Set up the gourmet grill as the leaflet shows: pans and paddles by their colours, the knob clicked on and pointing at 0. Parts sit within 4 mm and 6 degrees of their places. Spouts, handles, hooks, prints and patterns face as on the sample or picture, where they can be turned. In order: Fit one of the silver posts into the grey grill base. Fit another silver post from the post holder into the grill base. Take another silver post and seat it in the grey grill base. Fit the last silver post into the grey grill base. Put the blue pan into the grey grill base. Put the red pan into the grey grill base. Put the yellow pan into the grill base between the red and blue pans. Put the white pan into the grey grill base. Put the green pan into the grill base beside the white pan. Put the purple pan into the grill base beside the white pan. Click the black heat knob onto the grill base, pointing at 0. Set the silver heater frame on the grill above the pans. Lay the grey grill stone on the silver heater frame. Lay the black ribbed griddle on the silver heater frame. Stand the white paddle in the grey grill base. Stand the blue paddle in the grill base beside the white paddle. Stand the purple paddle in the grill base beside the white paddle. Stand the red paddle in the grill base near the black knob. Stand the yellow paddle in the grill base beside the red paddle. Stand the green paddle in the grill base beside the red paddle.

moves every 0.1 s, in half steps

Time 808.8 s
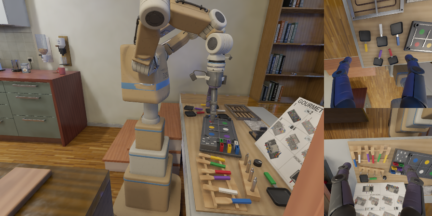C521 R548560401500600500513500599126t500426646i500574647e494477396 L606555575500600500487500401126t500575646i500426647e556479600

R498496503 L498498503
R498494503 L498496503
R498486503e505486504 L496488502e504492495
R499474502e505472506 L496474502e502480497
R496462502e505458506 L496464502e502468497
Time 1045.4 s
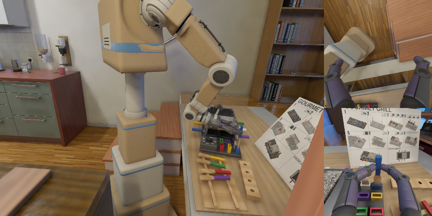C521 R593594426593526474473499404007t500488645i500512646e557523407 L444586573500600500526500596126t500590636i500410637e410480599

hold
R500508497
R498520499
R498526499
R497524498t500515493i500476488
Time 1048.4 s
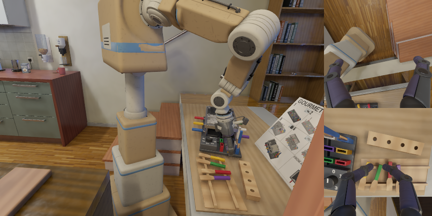C521 R574605401523597498490500400020t500481646i500518646e557495363 L444586572500600500526500596126t500590636i500410637e410480599

R486510465504494538500
R486510465503494540500
R488510466501494538500
R487510468501494538500
R486510465501494538500
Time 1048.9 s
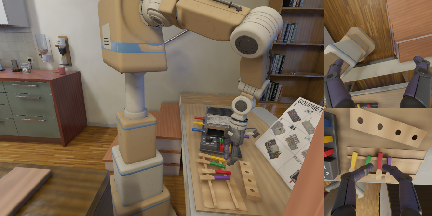C521 R570609391489599500496500400020t500481646i500518646e559495365 L444586572500600500526499596126t500590636i500410637e410479599

R486510465501494538500
R485510466501494538500
R486510469501494536500
R491506476500496527500
R495502486499498514500
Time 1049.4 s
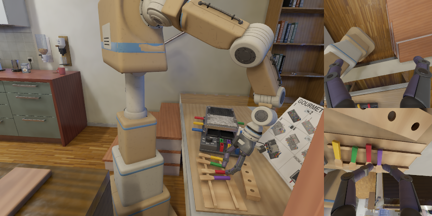C521 R566612383458591500501500400020t500481646i500518646e564502378 L444586572500600501526499596126t500590636i500410637e410479599

hold
hold
hold
hold
hold
R497498500
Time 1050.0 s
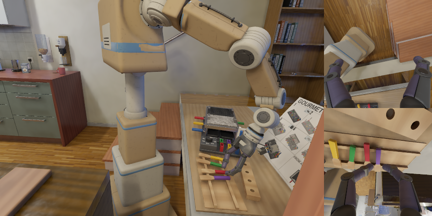C521 R566612383456590499502500400020t500481646i500518646e564504380 L444586572500600500526499596126t500590636i500410637e410479599

R496498502
hold
hold
hold
R498510499
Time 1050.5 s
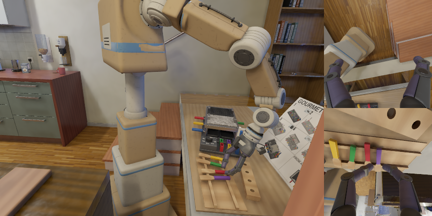C521 R566612383456590499502500400020t500481646i500518646e564503380 L444586572500600500526499596126t500590636i500410637e410479599

R498524499
R498532499
R498532499
R498528499
R498520499t500504500i500495500
